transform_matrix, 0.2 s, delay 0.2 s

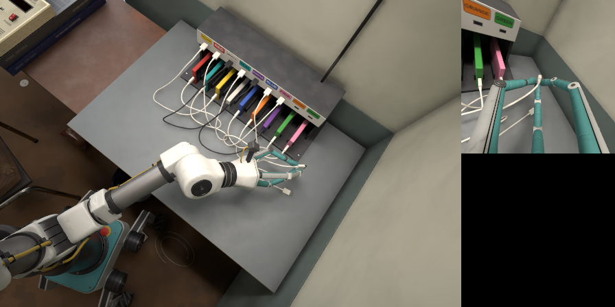R 446 -623 116, 48 -79 -37, -85 -52 1, 1, tips 0 -8 199, 3 8 199, -5 2 198. Base. Camera 180 -464 841, 32 3 -95, 33 -94 8
matrix: 0.207 -0.852 0.481 0.446 -0.312 -0.523 -0.793 -0.623 0.927 0.014 -0.374 0.116; gripper: 0.001; thumb: 0.000 -0.008 0.199; index: 0.003 0.008 0.199; middle: -0.005 0.002 0.198
base: 0.000 0.000 0.000

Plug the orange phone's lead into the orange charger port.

matrix: 0.344 -0.867 0.361 0.439 -0.262 -0.458 -0.850 -0.634 0.902 0.198 -0.385 0.107; gripper: 0.000; thumb: 0.000 0.002 0.196; index: -0.004 -0.002 0.194; middle: 0.005 -0.003 0.194
